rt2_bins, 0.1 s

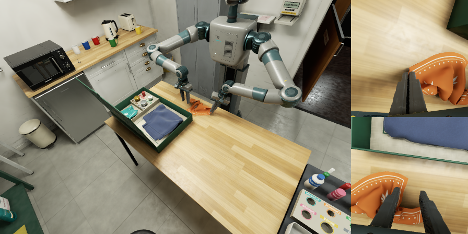R 514 -76 86, 0 6 -100, -3 -100 -6, 42. L 451 130 43, 15 -32 -93, 43 -83 36, 2. Base. Camera 1238 583 978, -45 -50 -74, -66 74 -11

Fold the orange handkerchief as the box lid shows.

0 129 132 125 125 128 130 172 129 130 128 125 126 120 255 128 128 128
